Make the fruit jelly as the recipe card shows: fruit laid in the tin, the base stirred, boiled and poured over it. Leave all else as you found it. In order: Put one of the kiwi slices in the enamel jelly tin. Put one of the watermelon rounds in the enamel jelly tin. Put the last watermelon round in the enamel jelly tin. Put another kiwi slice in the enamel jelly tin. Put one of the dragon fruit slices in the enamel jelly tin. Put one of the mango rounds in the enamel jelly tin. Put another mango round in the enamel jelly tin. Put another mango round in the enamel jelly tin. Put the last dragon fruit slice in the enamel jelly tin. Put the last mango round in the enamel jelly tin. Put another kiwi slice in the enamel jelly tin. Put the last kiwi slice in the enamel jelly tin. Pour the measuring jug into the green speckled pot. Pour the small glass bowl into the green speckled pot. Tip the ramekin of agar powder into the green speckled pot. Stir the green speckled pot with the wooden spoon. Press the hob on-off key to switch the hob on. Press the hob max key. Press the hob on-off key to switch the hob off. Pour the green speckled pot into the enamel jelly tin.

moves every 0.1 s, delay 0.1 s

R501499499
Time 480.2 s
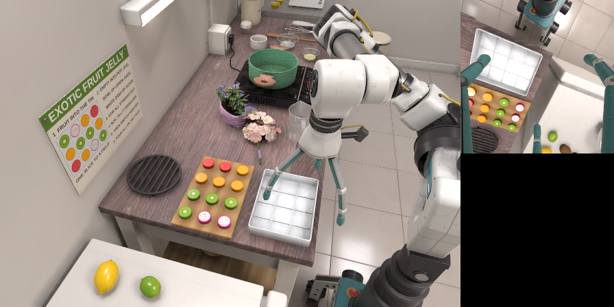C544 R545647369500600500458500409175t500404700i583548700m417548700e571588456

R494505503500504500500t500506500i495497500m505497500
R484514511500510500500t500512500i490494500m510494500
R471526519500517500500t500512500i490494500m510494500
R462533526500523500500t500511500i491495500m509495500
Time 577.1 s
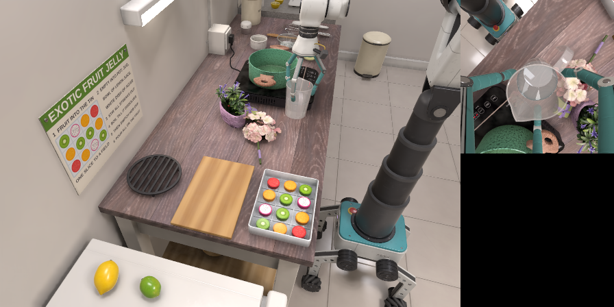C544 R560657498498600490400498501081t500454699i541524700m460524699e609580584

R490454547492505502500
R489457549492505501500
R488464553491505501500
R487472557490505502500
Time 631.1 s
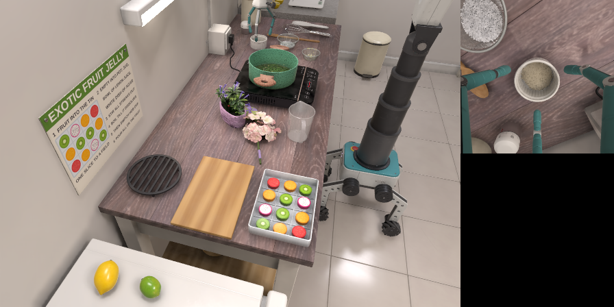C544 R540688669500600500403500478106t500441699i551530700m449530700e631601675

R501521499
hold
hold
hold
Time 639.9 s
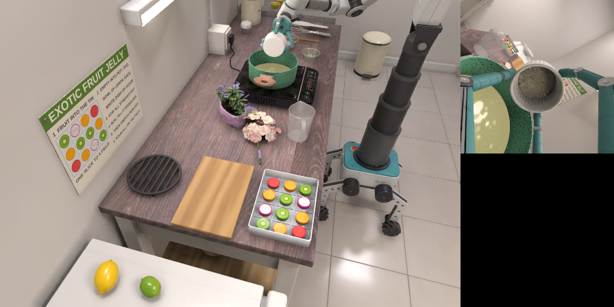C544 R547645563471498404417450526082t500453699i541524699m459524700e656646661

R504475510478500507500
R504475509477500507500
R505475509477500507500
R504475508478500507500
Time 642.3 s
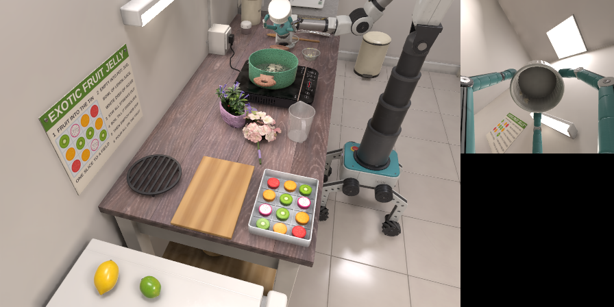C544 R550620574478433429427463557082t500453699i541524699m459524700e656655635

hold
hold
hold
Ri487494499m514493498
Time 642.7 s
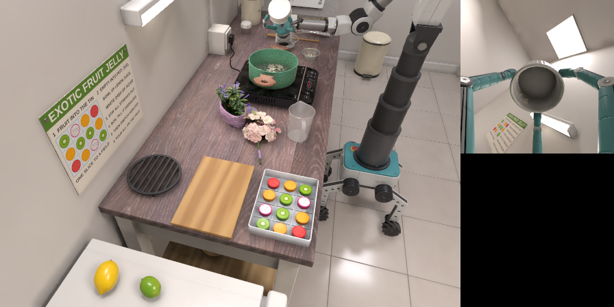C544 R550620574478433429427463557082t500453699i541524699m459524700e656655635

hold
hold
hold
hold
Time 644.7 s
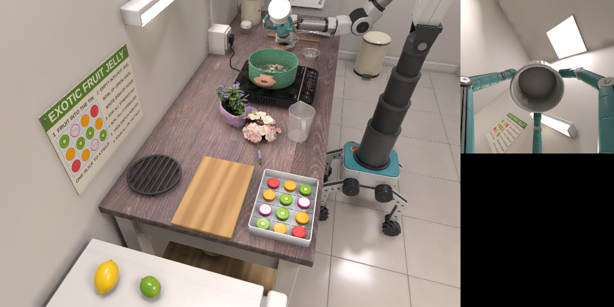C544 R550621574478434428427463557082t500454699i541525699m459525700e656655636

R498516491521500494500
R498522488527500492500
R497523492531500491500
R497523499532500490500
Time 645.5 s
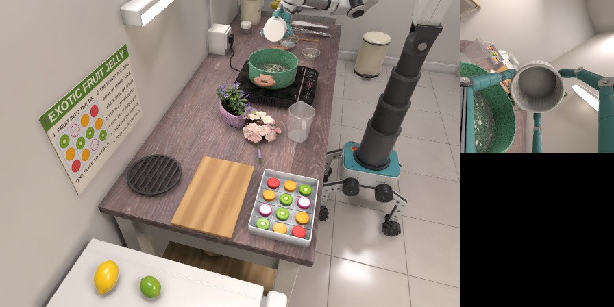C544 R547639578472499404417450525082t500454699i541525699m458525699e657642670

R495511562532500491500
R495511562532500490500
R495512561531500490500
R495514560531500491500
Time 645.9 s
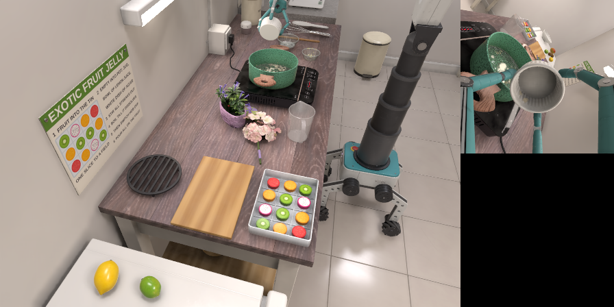C544 R545647601474538411411454506082t500454699i541525699m458525699e654625685

R495518558531500491500
R495522556530500491500
R495526554529501491500e483469504
R495528553528501492500e483474500
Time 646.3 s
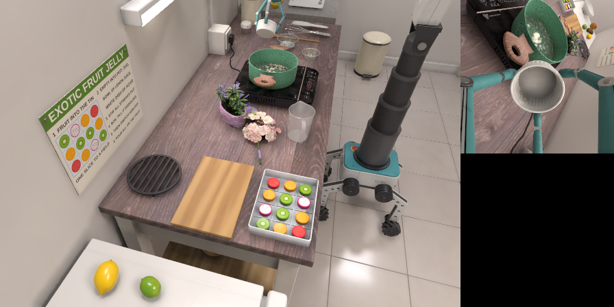C544 R543657623480569431407464492082t500454699i541525699m458525699e648613689

R495530552528500492500e482477495
R495531551528500492500e480481490
R494531550529500492500e478483486
R494531550529500492500
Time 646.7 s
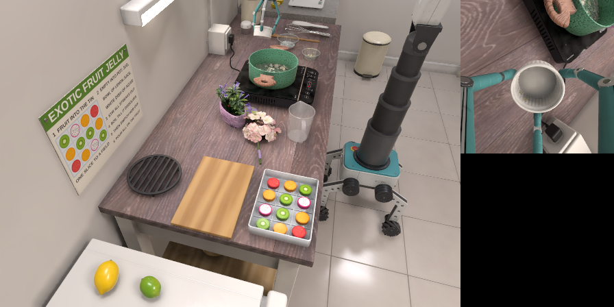C544 R541670643488590458404478482082t500454699i541525699m459525700e642606687

R495532550529500492500
R495533549528500492500
R496532542524500493500
R497531533519500495500
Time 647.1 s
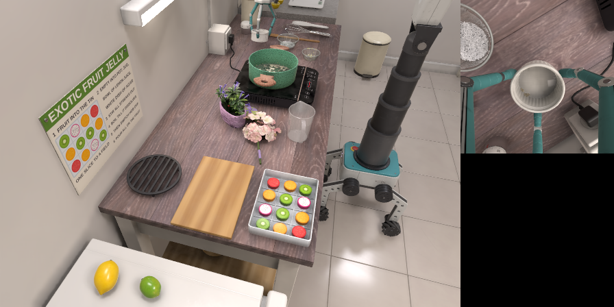C544 R540683663497599489403495477082t500454699i541525699m459525700e634603679

R498529520513500497500
R500528509
R501519502
R502509499
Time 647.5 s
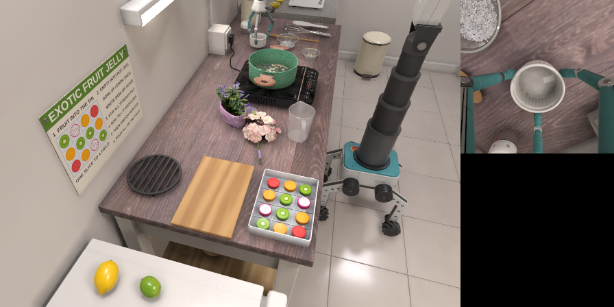C544 R539693669500600500403500477082t500454699i541525699m459525700e631606672

hold
R502499499
hold
hold
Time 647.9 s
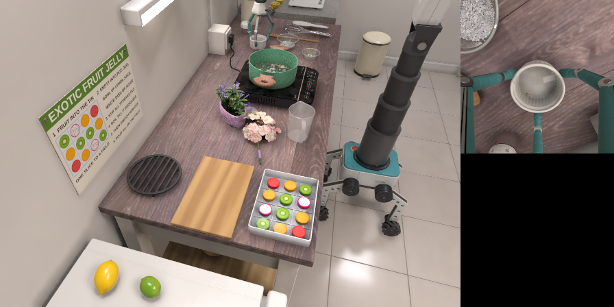C544 R539694670500600500403500477082t500454699i541525699m459525700e631606673

hold
hold
hold
Rt499509499i488493499
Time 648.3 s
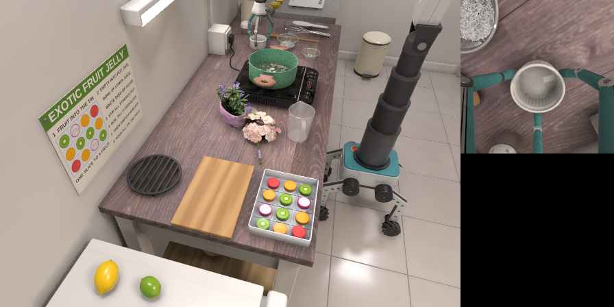C544 R539694669500600500403500477082t500454699i541525699m459525699e631606673

Rt500504500i494496500m506497500
R501497498t500499500i500501500m499500500
R501496498i500501500m499500500
Rt500498500i501501500m498501500
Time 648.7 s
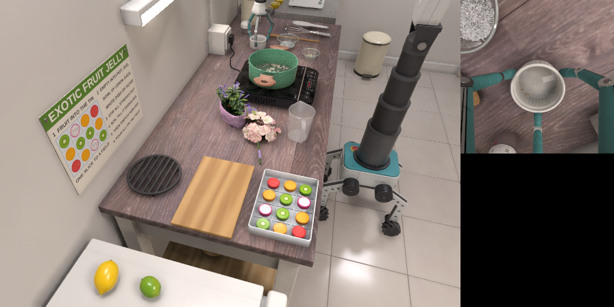C544 R539694669500600500403500477085t500452699i542526700m457526700e631606672

R501496499t500498500i502501500
R501495499t500497500i503501500m497502500
R501488499t500491500i507503500m494503500
R502480499t500492500i505502500
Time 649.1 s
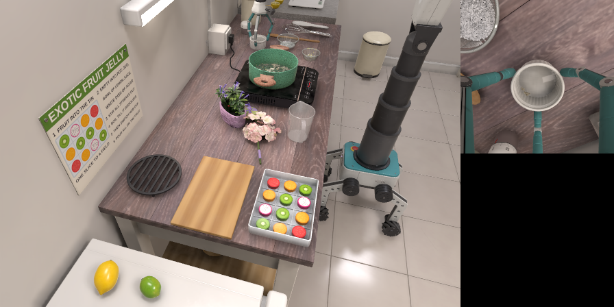C544 R539692669500600500403500477093t500448700i546527700m454528700e631606673

R502471499t500495500e500486508
R502467499i501500500m499500500
R501475498
R501487498
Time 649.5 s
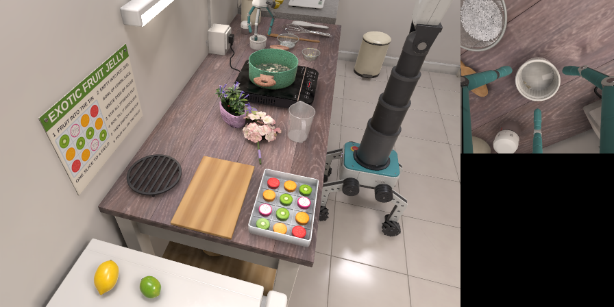C544 R539682670500600500403500477101t500443700i549529700m451529700e632601676

hold
hold
hold
hold
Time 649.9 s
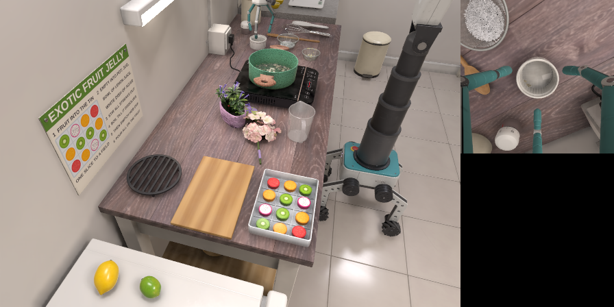C544 R539682669500600500403500477101t500443700i549529700m451529700e631601676

hold
hold
hold
R514498505500508500500t500502500i499499500m501499500
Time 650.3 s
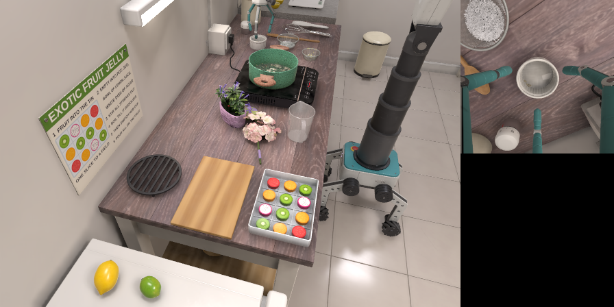C544 R539682669500600500403500477101t500443700i549529700m451529700e631601676

R528498511500516500500t500508500i494496500m506496500
R543498519500524500500t500512500i490494500m510494500
R552497523500529500500t500512500i490494500m510494500
R556498525500532500500t500512500i490494500m510494500
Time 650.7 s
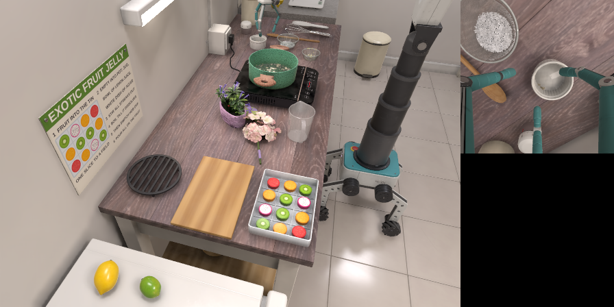C544 R551682675500600500400500501080t500455700i540523700m460523700e643604689

R557498524500533500500t500512500i489494500m510494500e551504541
R557498524500533500500t500512500i489494500m510494500e551501537
R556498524499533500500t500512500i489494500m511494500e551497534
R556498524499533499500t500510500i490494500m511494500e551498529
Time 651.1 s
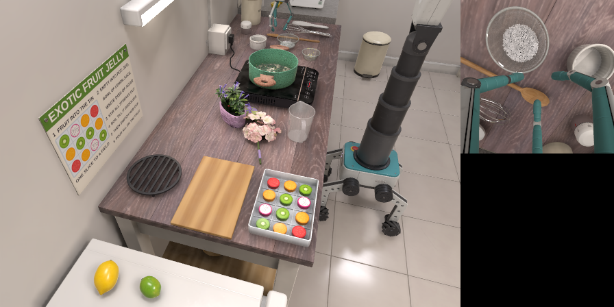C544 R571681684499600500408499540050t500470700i528516700m472516700e662605703

R555499524499532499500t500504499i494497499m506497499e551496526
R548504520500528499500t500502500i498499500m501499500
R538509516500522500500t500501500i498499500m502499500
R522508508500514500500t500506499i493496498m507496498
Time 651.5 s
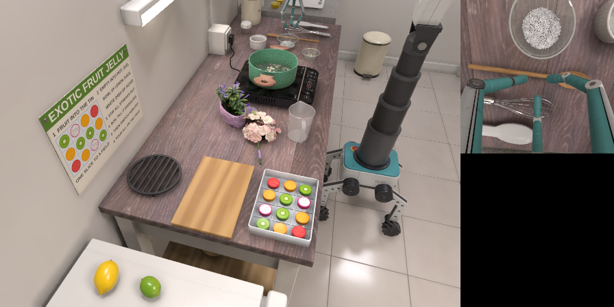C544 R588683692499600500428500569038t500475699i522513700m477513700e678604710

R510504503t500501500i499499500m502499500
hold
Rt500498501
hold
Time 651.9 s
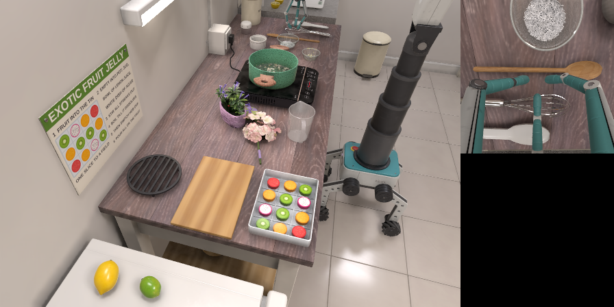C544 R590684693500600500432500573034t500477699i520512699m480512699e681604711

hold
hold
hold
hold
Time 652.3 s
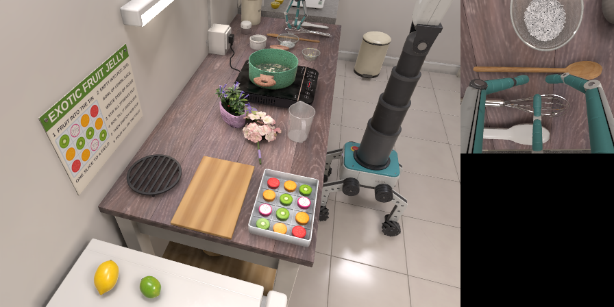C544 R590684693500600500432500573034t500477700i520512700m480512699e681604711

hold
hold
hold
hold
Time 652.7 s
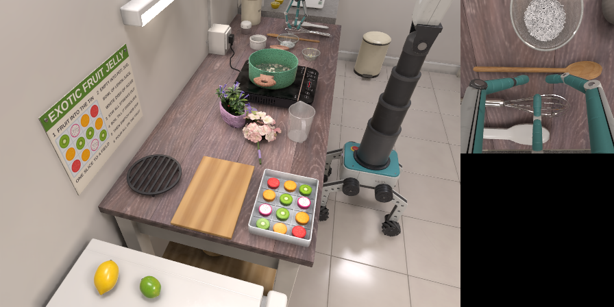C544 R590684693500600500432500573034t500477700i520512700m480512699e681604711

hold
hold
hold
hold
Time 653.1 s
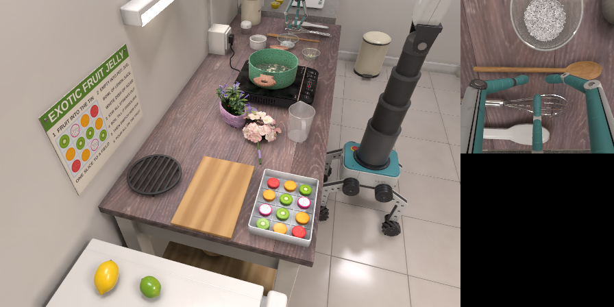C544 R590684693500600500432500573034t500477700i520512700m480512699e681604711

hold
hold
hold
hold
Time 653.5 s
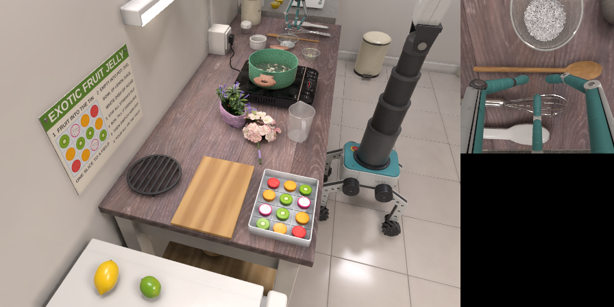C544 R590684693500600500432500573034t500477700i520512700m480512699e681604711

hold
hold
hold
hold
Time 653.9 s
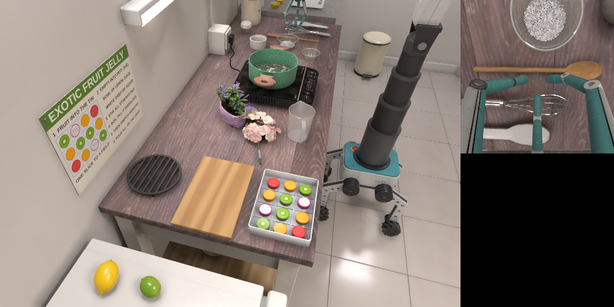C544 R590684693500600500432500573034t500477700i520512700m480512699e681604711

hold
hold
hold
hold
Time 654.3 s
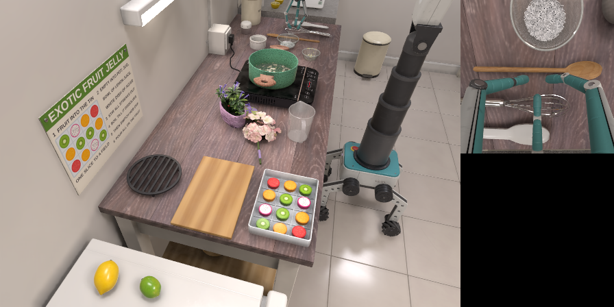C544 R590684693500600500432500573034t500477700i520512700m480512699e681604711

hold
hold
hold
R498512493
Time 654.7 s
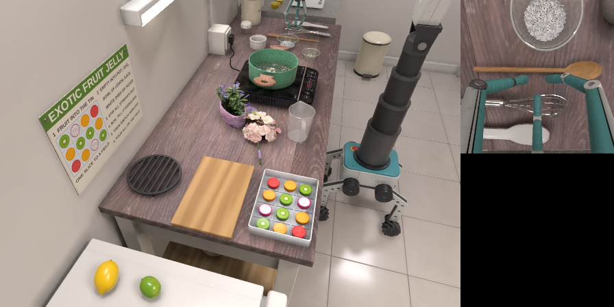C544 R590684693500600500432500573034t500477700i520512700m480512699e681604711

R496527488
R496539487500501500500
R497539490
R498527494
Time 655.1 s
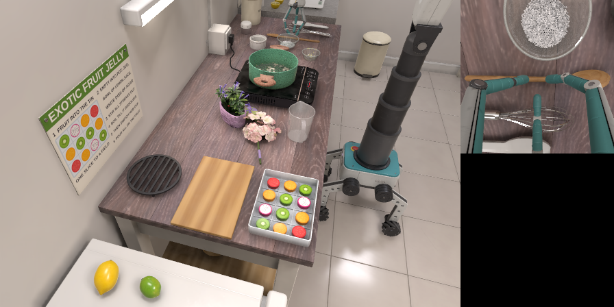C544 R589695690500600500433500574034t500477700i520512700m480512699e678609708

hold
hold
hold
hold
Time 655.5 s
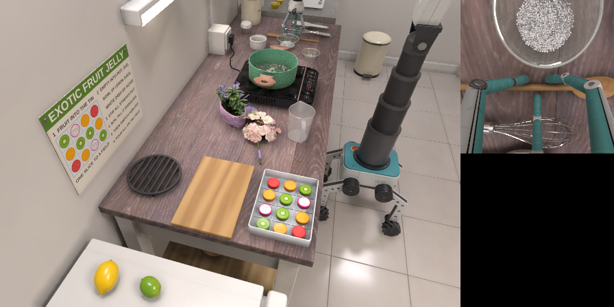C544 R589699689500600500433500574034t500477700i520512700m480512699e678611708

R501499499
hold
hold
hold
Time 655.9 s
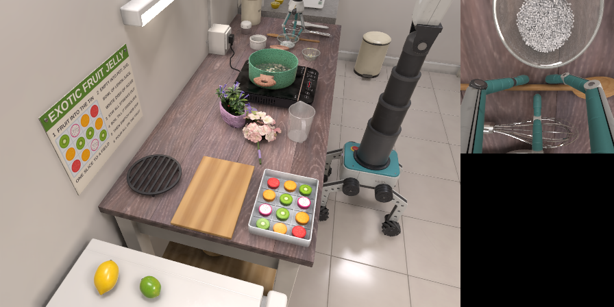C544 R589699689500600500433500574034t500477700i520512700m480512699e678611708

Rt500505500i496498500m504498500
Rm504497500
Rt500505500i496497500m504497500
Rt500505500i496497500m504497500
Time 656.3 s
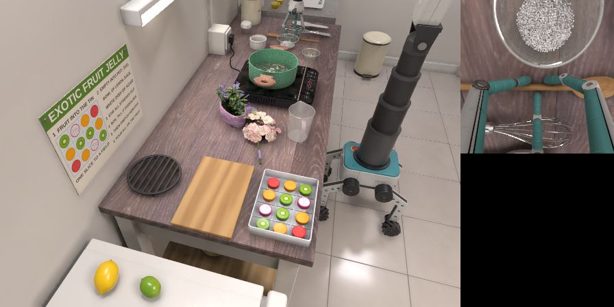C544 R589699689500600500433500574026t500481700i517510700m483510699e678611708

Rt500505500i496497500m504498500
Rt500505500i495498500m504498500
Rt500505500i495498500m504498500
Rt500505500i496498500m504497500
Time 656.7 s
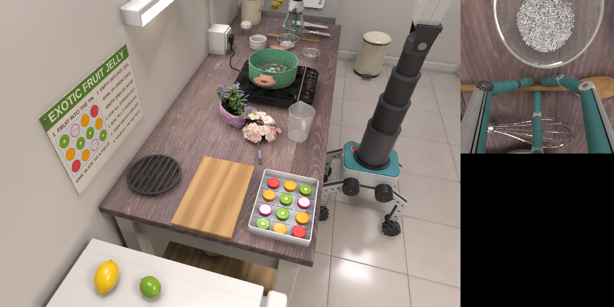C544 R589699689500600500433500574016t500487700i512507700m486508700e678611708

Rt500506500i495497500m501500500
Rt500501500i495497500
Ri495497499m500500499
Ri494497499
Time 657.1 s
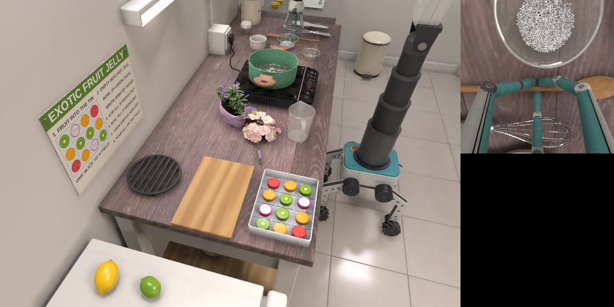C544 R589699689500600500433500574011t500489700i508503700m486508700e678611708

Rt500502499i498500499m502499499
Rt500506498i494498498m508496498
Rt500510496i489495495m513493495
Rt500511496i485493494m517491494
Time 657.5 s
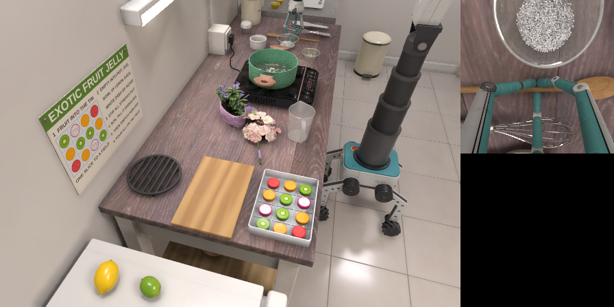C544 R589699689500600500433500574007t500492699i505502699m486508700e678611708

Ri487494494m517490494
Rm515491495
Ri488496495
hold
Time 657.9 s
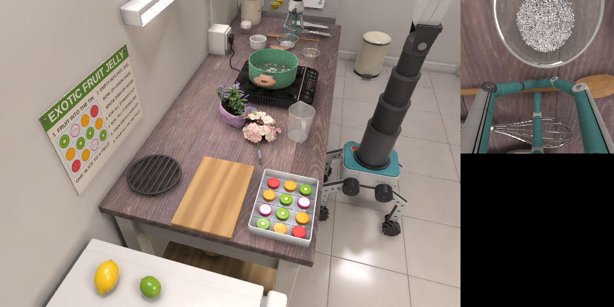C544 R589699689500600500433500574006t500493698i505501698m486508699e678611708

Rm515491494
hold
hold
Rm515490494
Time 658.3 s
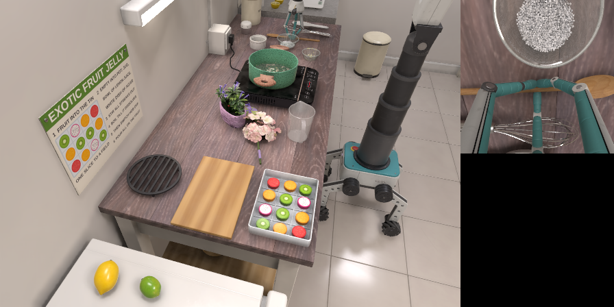C544 R589699689500600500433500574006t500493698i505501698m486508699e678611708

hold
hold
hold
hold
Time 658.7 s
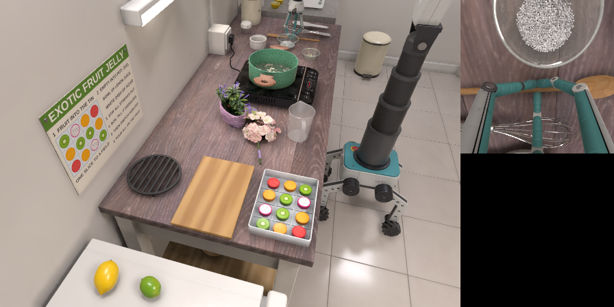C544 R589699689500600500433500574005t500493698i505501698m486508699e678611708

hold
hold
hold
hold
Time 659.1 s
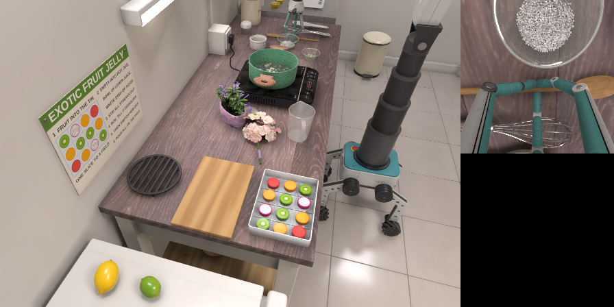C544 R589699689500600500433500574005t500493698i505501698m486508699e678611708

R501486498
R500473495499501499500t500509497i488497496
R494461483497504497500
R489458468493508495500e479489496
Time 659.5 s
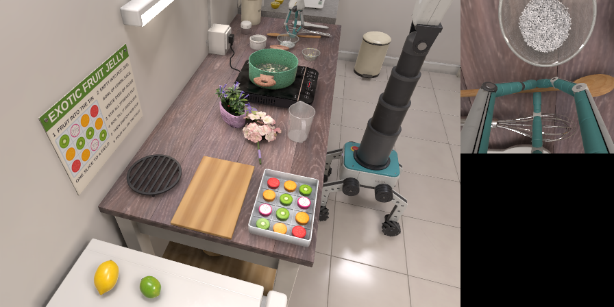C544 R588692688501600499434502575005t500494698i505501699m486508699e677609708

R484460455490511493500
R482462450489513492500
R481465446488514491500
R481465446488514491500
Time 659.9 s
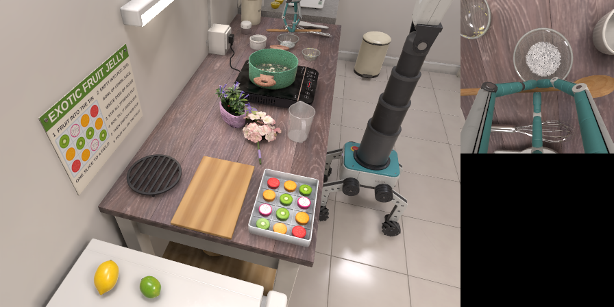C544 R583679671508599485446517583005t500494698i505502699m486508699e666607704

R482466445488514491500
R482466446488514492500
R483466446488514492500
R483466447488514492500
